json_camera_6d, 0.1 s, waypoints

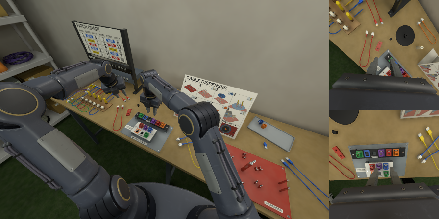R -75 15 713, -3 70 71, 90 33 -29, 32. L -254 -86 718, 7 39 92, 96 -29 5, 34. Base. Camera 692, 0 -68 -73
{"right": {"position": [-0.075, 0.015, 0.713], "rotation": [0.435, -0.631, 0.643, 0.900, 0.325, -0.290], "gripper": 0.032}, "left": {"position": [-0.254, -0.086, 0.718], "rotation": [-0.284, -0.872, 0.399, 0.956, -0.289, 0.048], "gripper": 0.034}, "base": [0.000, 0.000, 0.000]}

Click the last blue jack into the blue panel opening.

{"right": {"position": [-0.071, 0.010, 0.710], "rotation": [0.436, -0.632, 0.640, 0.900, 0.325, -0.292], "gripper": 0.032}, "left": {"position": [-0.254, -0.084, 0.715], "rotation": [-0.279, -0.869, 0.408, 0.957, -0.286, 0.046], "gripper": 0.034}, "base": [0.000, 0.001, 0.001]}
